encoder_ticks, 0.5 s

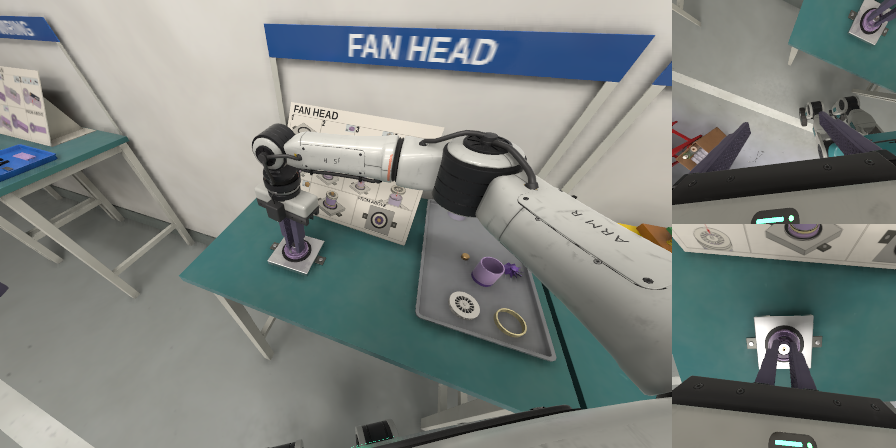R joints 88 1 -93 62 -90 86 -79, 524 24 837, 0 0 -100, -64 -77 0, 19. L joints 9 122 17 117 131 -96 32, 304 356 1085, 0 0 -100, 0 -100 0, 128. Torso joints 301. Base. Head -10 45. Camera 150 -14 1272, 70 -12 -71, -17 -99 0
3054,2061,986,2751,1027,3030,1144,19,2145,3440,2246,3377,3536,951,2410,128,301,0,0,2048,1935,2560

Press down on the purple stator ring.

3053,2061,986,2750,1027,3029,1144,33,2145,3440,2246,3377,3535,952,2410,128,301,0,0,2048,1935,2560
